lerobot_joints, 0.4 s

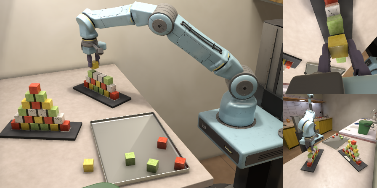R joints 25 48 -22 57 -11 92 -7, 592 -365 1023, 1 0 -100, -90 -44 0, 30. Torso joints 491. Base. Camera 865 959 1543, -32 -83 -45, -93 36 0
{"j1.pos": 24.7, "j2.pos": 47.8, "j3.pos": -22.1, "j4.pos": 57.3, "j5.pos": -10.8, "j6.pos": 92.3, "j7.pos": -7.0, "grip.pos": 42, "t1.pos": 490.7, "forward.pos": 0.0, "left.pos": 0.0, "turn_left.pos": 0.0}

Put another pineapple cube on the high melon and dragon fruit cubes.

{"j1.pos": 24.6, "j2.pos": 48.4, "j3.pos": -21.8, "j4.pos": 59.5, "j5.pos": -9.2, "j6.pos": 88.8, "j7.pos": -6.0, "grip.pos": 64, "t1.pos": 490.7, "forward.pos": 0.0, "left.pos": 0.0, "turn_left.pos": 0.0}
